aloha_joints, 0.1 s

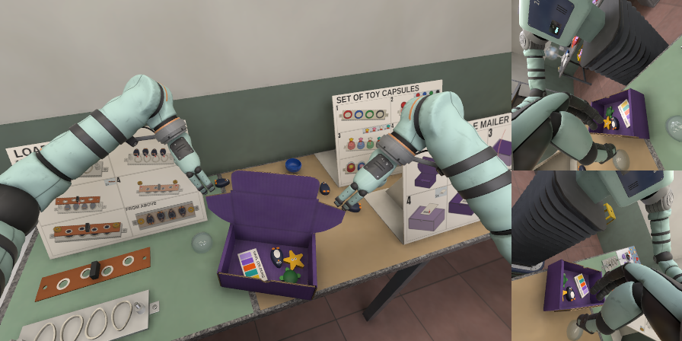R joints 59 37 -26 86 144 -129 -41, 485 -126 1020, 18 18 -97, -70 71 0, 33, tips 13 16 105, 17 62 105, 3 62 105. L joints 61 54 -37 84 152 -120 -58, 487 199 1021, 19 -19 -96, 71 70 0, 33, tips 12 -17 104, 18 -62 105, 3 -62 105. Torso joints 273. Base. Camera 130 14 1407, 73 12 -68, 15 -99 -1
[1.069, 0.935, -0.642, 1.467, 2.660, -2.086, -1.009, 0.40, 0.012, -0.017, 0.104, 0.018, -0.062, 0.105, 0.003, -0.062, 0.105, 1.027, 0.652, -0.445, 1.498, 2.512, -2.251, -0.712, 0.41, 0.013, 0.016, 0.105, 0.017, 0.062, 0.105, 0.003, 0.062, 0.105, 0.273, 0.000, 0.000, 0.000]

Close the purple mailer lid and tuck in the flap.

[1.052, 0.906, -0.641, 1.468, 2.618, -2.065, -1.018, 0.40, 0.013, -0.017, 0.104, 0.018, -0.062, 0.105, 0.003, -0.061, 0.105, 1.010, 0.605, -0.432, 1.485, 2.466, -2.260, -0.713, 0.41, 0.013, 0.016, 0.105, 0.017, 0.062, 0.105, 0.003, 0.062, 0.105, 0.273, 0.000, 0.000, 0.000]
